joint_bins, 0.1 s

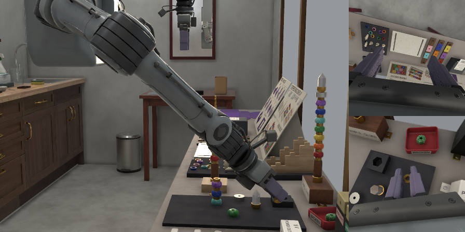R joints 68 54 -111 97 -3 -22 -93, 571 -231 875, 65 31 -70, 43 -90 0, 17. L joints 17 131 -8 130 -71 37 127, 295 445 1234, 0 0 -100, 0 100 0, 94. Torso joints 656. Base. Camera 409 -1334 1242, -9 98 -15, 100 9 0

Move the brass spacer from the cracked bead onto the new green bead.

127 137 124 137 132 135 115 0 128 128 128 128 128 128 128 255 128 128 128 128
